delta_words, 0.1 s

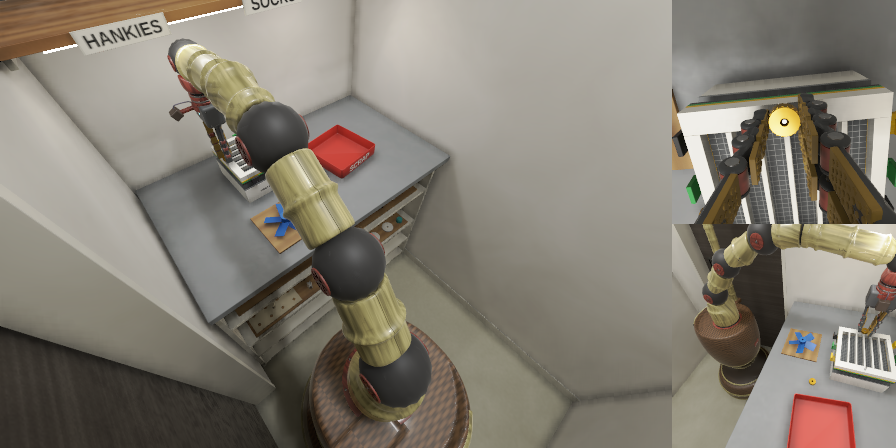R -346 569 698, 0 100 0, -61 0 79, 25. Base. Camera 1512, 0 80 60, 100 0 0

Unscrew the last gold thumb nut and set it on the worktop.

R away 1 ccw 26 close 9 B500500500
